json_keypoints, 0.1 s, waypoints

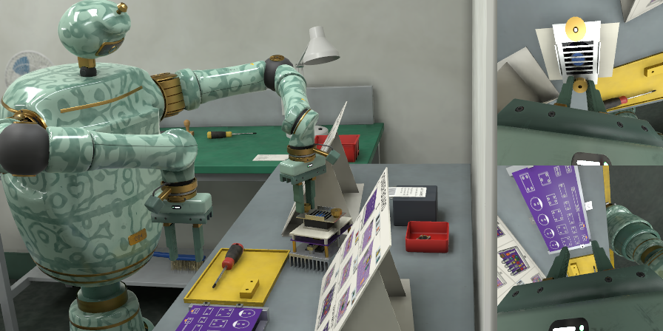R 421 -141 175, -1 -1 -100, -95 -32 1, 42. L 436 287 130, -1 1 -100, -24 -97 -1, 25. Base. Camera 1336 -1172 754, -56 78 -29, 82 56 -8
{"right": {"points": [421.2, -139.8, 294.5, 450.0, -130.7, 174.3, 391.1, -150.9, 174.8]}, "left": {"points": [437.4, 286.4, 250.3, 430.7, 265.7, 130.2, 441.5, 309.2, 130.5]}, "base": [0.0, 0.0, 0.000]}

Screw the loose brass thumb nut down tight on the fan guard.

{"right": {"points": [419.9, -139.8, 294.2, 449.3, -131.1, 174.1, 390.4, -151.2, 174.3]}, "left": {"points": [438.5, 286.9, 250.6, 428.1, 281.9, 130.8, 444.7, 293.5, 130.6]}, "base": [0.0, 0.8, 0.000]}
